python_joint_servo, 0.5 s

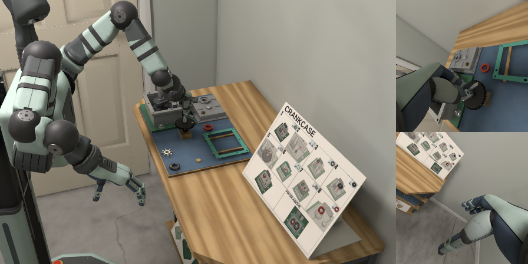R joints 165 0 -87 104 -77 -36 -17, 316 -465 405, 0 0 -100, 100 0 0, 81, tips 13 -10 103, 18 89 104, 3 90 105, -11 90 102. L joints 135 5 22 111 55 -8 64, 496 263 133, 6 -2 -100, -35 -94 -1, 0, tips 13 -31 105, 13 -46 106, 5 -37 59, -9 -34 52. Torso joints 734. Base. Camera 442 -1319 1190, 5 81 -58, 100 -6 0
right.servo_j([2.886, 0.001, -1.527, 1.816, -1.340, -0.635, -0.305])
right.gripper.move(0.081)
right.move_thumb(0.013, -0.010, 0.103)
right.move_index(0.018, 0.089, 0.104)
right.move_middle(0.003, 0.090, 0.105)
right.move_ring(-0.011, 0.090, 0.102)
left.servo_j([2.359, 0.081, 0.383, 1.938, 0.966, -0.135, 1.115])
left.gripper.move(0.000)
left.move_thumb(0.013, -0.031, 0.105)
left.move_index(0.013, -0.046, 0.106)
left.move_middle(0.005, -0.037, 0.059)
left.move_ring(-0.009, -0.034, 0.052)
torso.move(0.734)
base.move(0.000, 0.000, 0.000)

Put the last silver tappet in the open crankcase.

left.servo_j([2.403, 0.272, 0.241, 2.028, 1.057, -0.206, 1.413])
left.move_thumb(0.012, -0.036, 0.103)
left.move_index(0.014, -0.041, 0.105)
left.move_middle(0.005, -0.037, 0.060)
left.move_ring(-0.009, -0.034, 0.053)
